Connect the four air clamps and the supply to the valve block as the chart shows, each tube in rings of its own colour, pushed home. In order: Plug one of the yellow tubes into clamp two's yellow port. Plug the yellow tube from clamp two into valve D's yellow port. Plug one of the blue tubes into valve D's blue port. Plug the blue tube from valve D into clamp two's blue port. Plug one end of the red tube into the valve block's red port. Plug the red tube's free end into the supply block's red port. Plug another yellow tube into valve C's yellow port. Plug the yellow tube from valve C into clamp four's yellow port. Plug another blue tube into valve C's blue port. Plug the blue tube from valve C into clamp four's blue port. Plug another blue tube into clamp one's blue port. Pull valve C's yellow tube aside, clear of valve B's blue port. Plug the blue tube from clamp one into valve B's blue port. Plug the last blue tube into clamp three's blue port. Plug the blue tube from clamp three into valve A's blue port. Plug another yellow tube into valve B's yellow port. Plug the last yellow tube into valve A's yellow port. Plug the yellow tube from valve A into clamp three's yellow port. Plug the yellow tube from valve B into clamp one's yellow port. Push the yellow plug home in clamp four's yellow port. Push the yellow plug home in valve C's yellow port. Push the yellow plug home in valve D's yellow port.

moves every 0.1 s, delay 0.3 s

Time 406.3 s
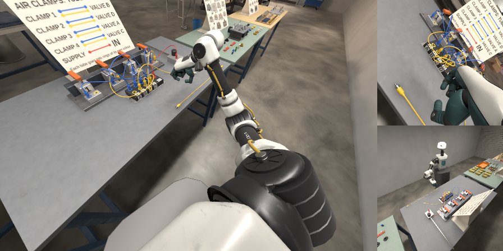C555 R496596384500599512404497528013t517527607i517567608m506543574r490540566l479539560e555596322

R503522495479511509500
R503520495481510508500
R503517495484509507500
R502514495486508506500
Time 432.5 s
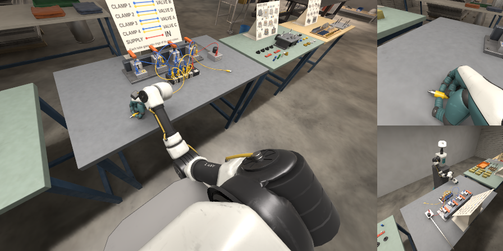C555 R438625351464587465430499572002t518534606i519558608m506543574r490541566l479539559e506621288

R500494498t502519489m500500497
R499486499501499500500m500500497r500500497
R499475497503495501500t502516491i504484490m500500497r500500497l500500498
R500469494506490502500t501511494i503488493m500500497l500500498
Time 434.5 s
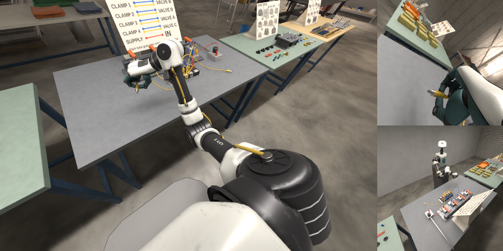C555 R448589364464593510409467476001t518535606i519557608m507545563r490543556l478542551e517604317

R500498499t501512494i502488493r500501499l500501499
Rt501508496i502492496
Ri500491495
Rl500499500 B501498500
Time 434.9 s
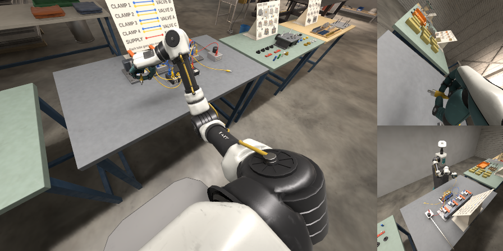C555 R451585371459590514413466463001t518535606i519557608m507545563r490543556l478542551e521598322

Rt502509495l500499501 B506492500
B513483500
B521474500
R501500503500500500500 B528465501
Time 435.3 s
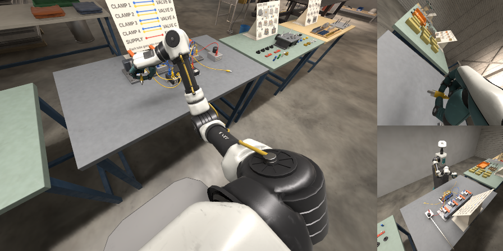C555 R451585371459590514413466463002t518534606i518557608m507546562r490544555l478543550e522598323

B533458501
B537452501
B540449500
B541448500
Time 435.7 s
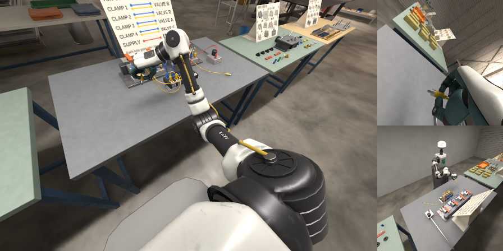C555 R451584371459590514413466463002t518534606i518557608m507546562r490544555l478542551e522598324

B542447501
B540449501
B537453501
B532459500
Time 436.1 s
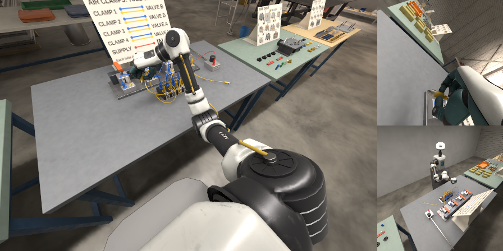C555 R451585371459590514413466463002t518534606i518557608m507546562r490544555l478542551e522598322

B527466500
B520475500
B513484501
B505493501
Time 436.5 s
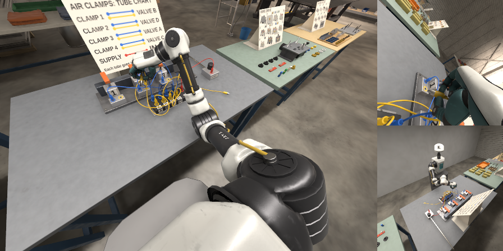C555 R451585370459590514413466464002t518534606i518557608m507546562r490544555l478542551e521598321

hold
hold
hold
hold
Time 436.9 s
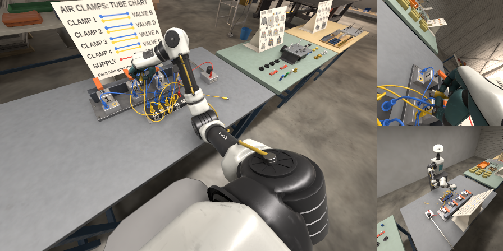C555 R451585369459590514413466463002t518534606i518557608m507546562r490544555l478542551e521599321

R505499510504496502500
R511497519509491503500
R517497526513487505500t500511495i502490495
R520499529516485506500t500510495
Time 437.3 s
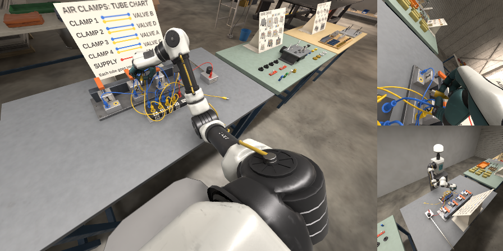C555 R451584371459590514413466463002t518534606i518557608m507546562r490544555l478542551e522598323

R522503530518484508500t501511495
R523508529519484509500t501510495
R525517526519484509500
R527524522518484509500
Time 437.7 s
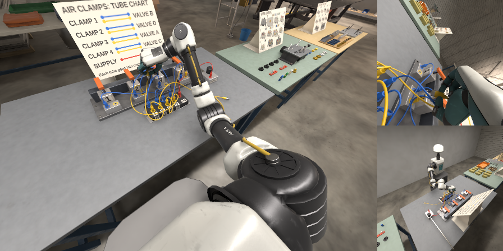C555 R457584381450584521423469444002t517534606i518557608m507546562r490544555l478542551e527592327

R526527518517486509500
R522526516517488509500
R513518515518491510500
R505509515517493511500
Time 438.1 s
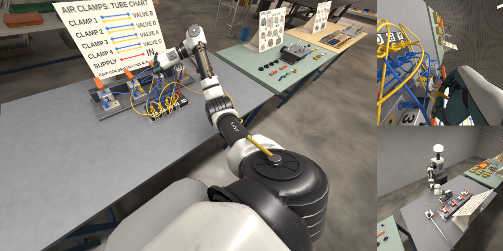C555 R466591393435570528443478421002t517534606i519557608m507546562r490544555l478542551e534587330

R499505513515495510500
R495504510513497509500
R496508506509499506500
R498511502505500503500
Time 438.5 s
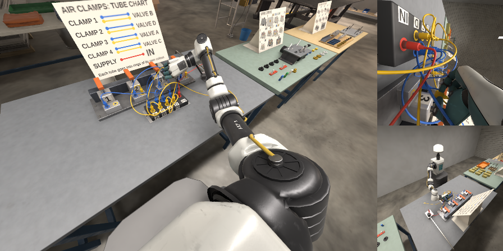C555 R472599400421552533457491410002t517534606i519557608m507546562r490544555l478542551e536585332

R499508499502500501500
hold
hold
R500497498
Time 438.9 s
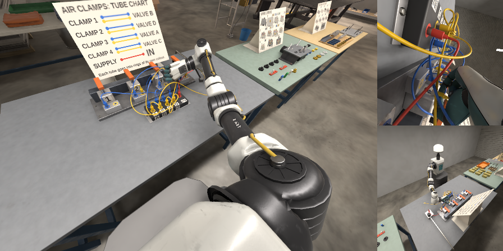C555 R470602404416540536460499408002t517534606i519557608m507546562r490544555l478542551e535583332

hold
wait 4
R500498496498500500500
R501499493496500500500
R501501492496500499500
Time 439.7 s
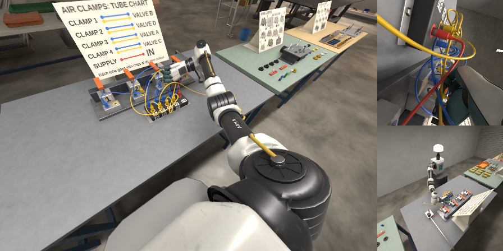C555 R470603404416539537460499408002t517534606i519557608m507546562r490544555l478542551e534583332

R501502493497500499500
R500502496498499500500
R500501497
R500500498
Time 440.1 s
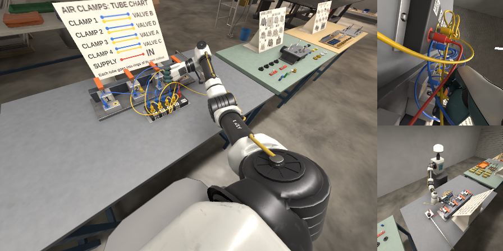C555 R470604403416542535460496409002t517534606i519557608m507546562r490544555l478542551e535585332

hold
R500498498
hold
hold
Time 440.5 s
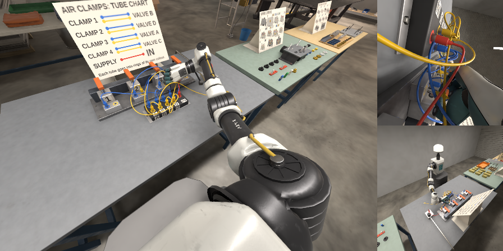C555 R471605402416542533461494408002t517534606i519557608m507546562r490544555l478542551e535584332

hold
hold
R500497497
hold
R500498497
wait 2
R500499498
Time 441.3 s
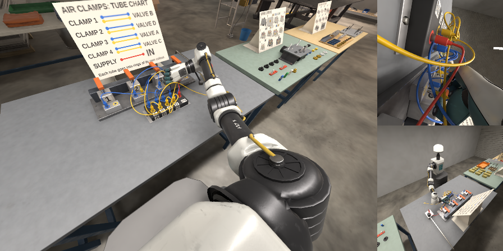C555 R470605402416542533461494408002t517534606i519557608m507546562r490544555l478542551e535585332

R500501498
R499504498
R499506498
R500507498
R500508498t501511495i502489494
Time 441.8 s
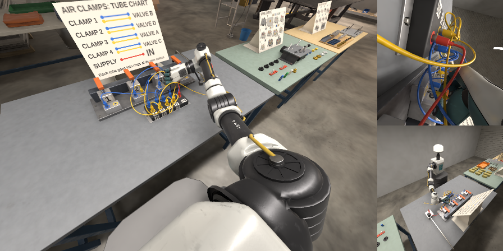C555 R470606402416542533461494408002t517534606i519557608m507546562r490544555l478542551e535585332

R500510498t502513494i502487493
R500511498t503515492i503486491
R500510499t504516491i503484490
Rt505518490i501482488
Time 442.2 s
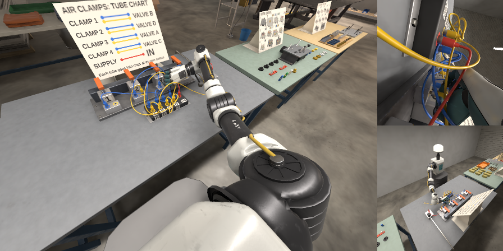C555 R470608402415541533461494408002t516534606i518557608m507546562r490544555l478542551e534585332

Rt506519489i504480487
hold
hold
R501502498
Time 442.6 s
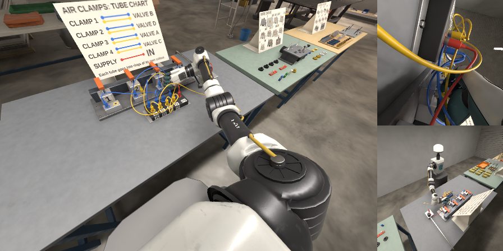C555 R470611403415542533461494408001t514535605i518557608m507546562r490544555l478542551e533584333

R501501498
R501499498
R501498498
hold
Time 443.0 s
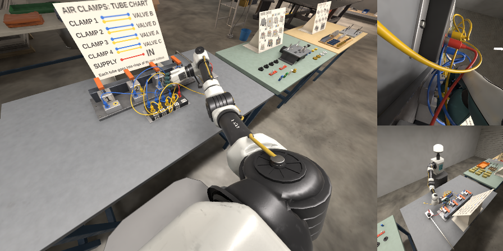C555 R470611403415542533461494408001t514535606i518557608m507546562r490544555l478542551e533584332

hold
hold
hold
hold
